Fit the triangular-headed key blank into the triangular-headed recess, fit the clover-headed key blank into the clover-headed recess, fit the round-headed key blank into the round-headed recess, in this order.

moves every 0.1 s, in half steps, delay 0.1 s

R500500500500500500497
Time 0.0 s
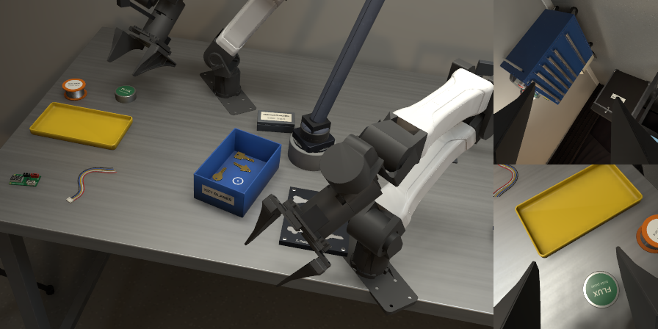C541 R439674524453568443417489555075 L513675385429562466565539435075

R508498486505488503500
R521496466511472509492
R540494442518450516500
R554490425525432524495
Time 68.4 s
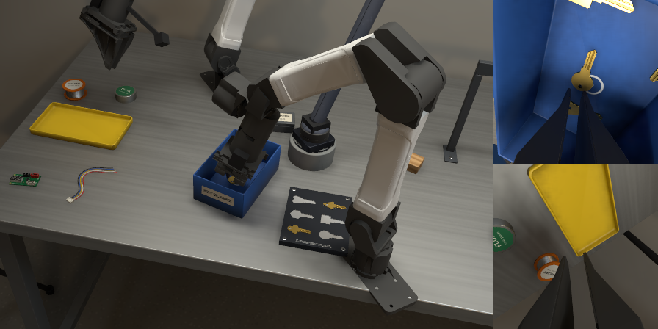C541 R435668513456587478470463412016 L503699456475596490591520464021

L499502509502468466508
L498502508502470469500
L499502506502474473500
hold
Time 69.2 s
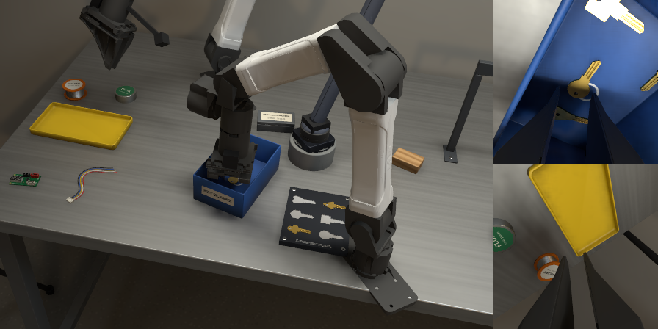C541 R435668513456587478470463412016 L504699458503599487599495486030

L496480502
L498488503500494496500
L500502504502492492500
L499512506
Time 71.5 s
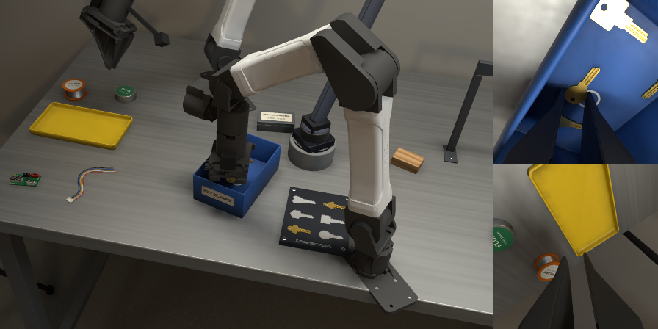C541 R435668513456587478470463412016 L503701459506599489599493488020

L507416492502510497500
L503384490506526501500
L515390479512552503500
L536426463515574502500
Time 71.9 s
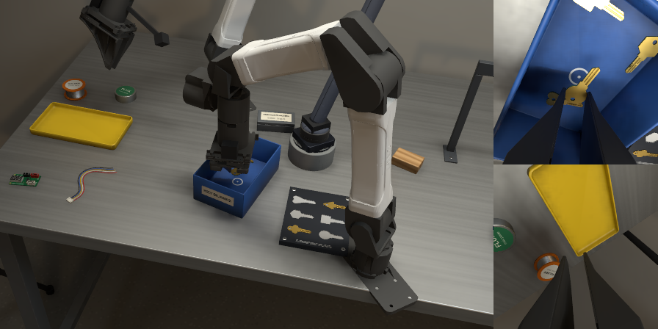C541 R435668513456587478470463412016 L505690457509599487598489482020

L562462444513586498500
L582484430511590497500
L599496422509586496500
L603500422510580499500
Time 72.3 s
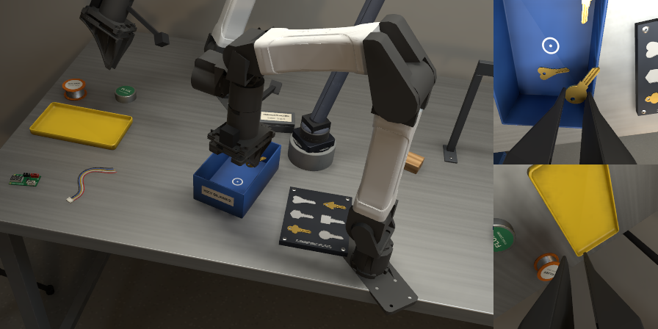C541 R435668513456587478470463412016 L514681448503600492575492435020

L605506423509574501500
L606514421509568501500
L602534424507560500500
L594550433505550499500
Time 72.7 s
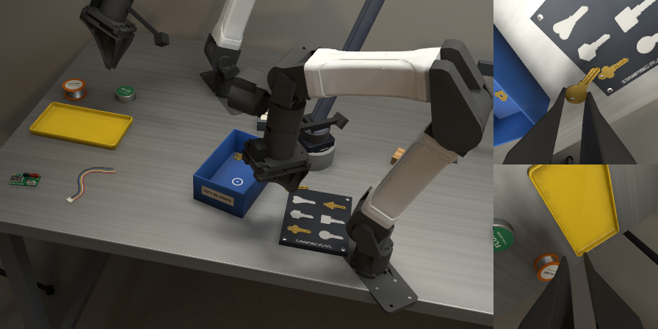C541 R435668513456587478470463412016 L532682433500600496535496406020

L567562454503532499500
L538560476501516498500
L518542490
L512522496
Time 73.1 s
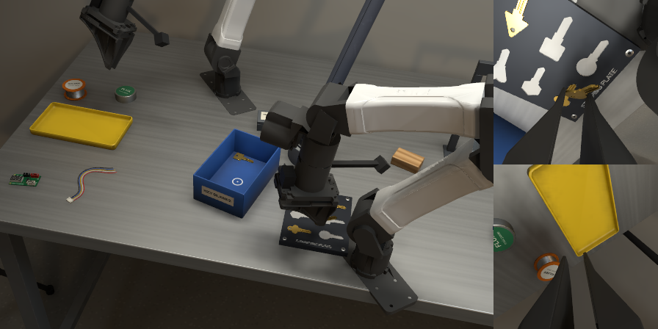C541 R435668513456587478470463412016 L544691424498600498511499401020

L508508498501500498500
hold
hold
L501512498499500495500
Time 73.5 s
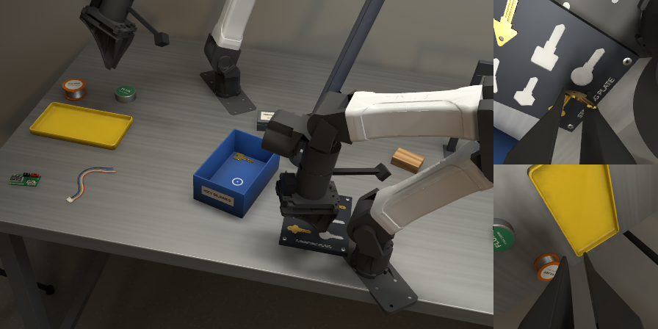C541 R435668513456587478470463412016 L545694423499600498511498401020

L497520498496502491500
L499522497
L504518498
L507516497
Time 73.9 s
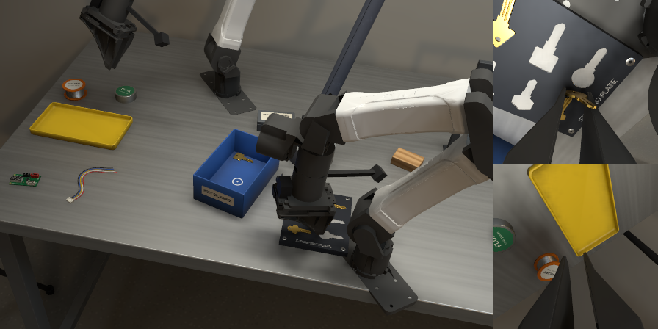C541 R435668513456587478470463412016 L545696423502600497510496401020

L509518496
L511520497
L511520497
hold
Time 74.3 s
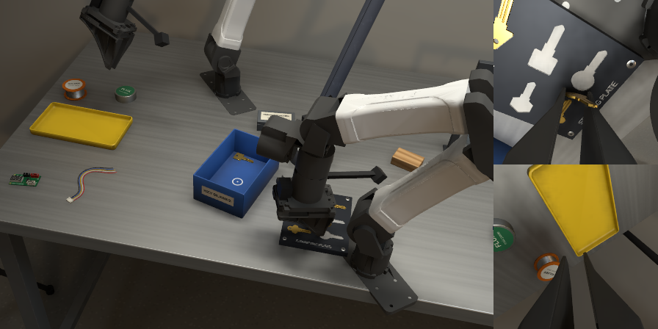C541 R435668513456587478470463412016 L545696423501600497510497401021

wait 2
L505502496
L499490495
L488488493
L478492494
